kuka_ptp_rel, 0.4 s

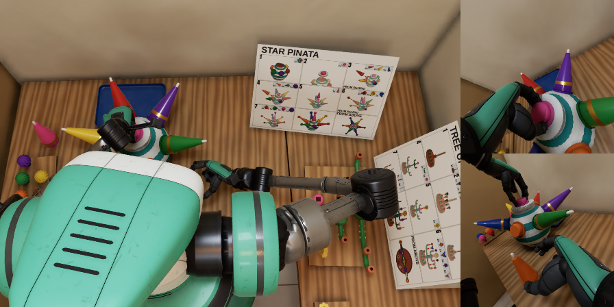R joints 61 66 -115 117 -148 -9 -100, 269 -59 105, -34 72 -60, 91 42 -1, 65, tips 15 7 124, 24 87 125, 6 87 125, -10 40 66, -22 39 60. L joints 25 34 -43 129 9 -101 63, 407 118 209, 0 0 -100, -97 -23 0, 40, tips 15 -18 124, 23 -73 125, 6 -72 125, -10 -43 56, -22 -41 51. Torso joints 346. Base. Camera -131 -160 1312, 38 0 -92, -2 -100 0

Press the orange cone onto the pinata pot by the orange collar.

R: PTP_REL {A1 -11.05, A2 -3.39, A3 8.90, A4 -2.72, A5 2.19, A6 2.03, A7 -5.72}
R: GRIP(64.7)
L: PTP_REL {A1 0.43, A2 -0.74, A3 0.03, A4 0.34, A5 -0.62, A6 -1.64, A7 0.73}
L: GRIP(25.0)
